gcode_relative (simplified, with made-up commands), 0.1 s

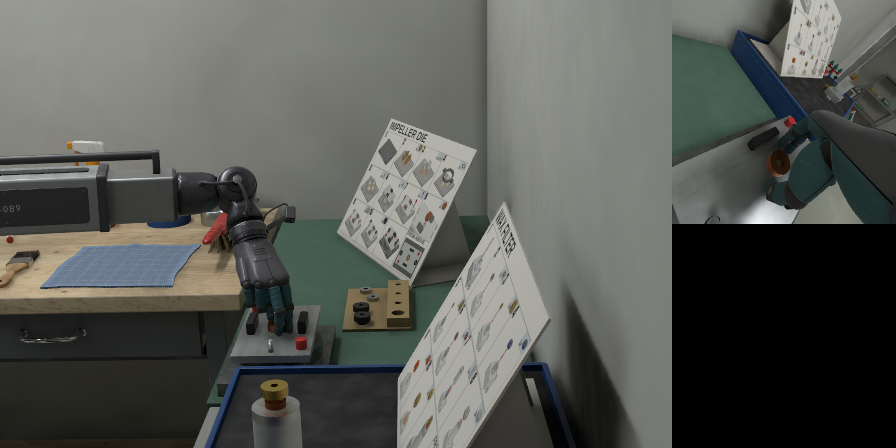R 570 -342 980, 3 -4 -100, -20 -98 3, 46, tips 15 16 122, 24 77 123, 6 77 124, -8 28 70, -17 30 62. Base. Camera -135 -1651 1573, 51 81 -28, 84 -54 -4

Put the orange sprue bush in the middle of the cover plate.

G91 G1 X0.0 Y0.0 Z0.0 A0.0 B0.0 C0.0 S49.5
M100 (middle) 0.0 -0.3 -1.0
M100 (ring) 0.2 0.3 1.1
M100 (little) -0.3 0.1 1.1
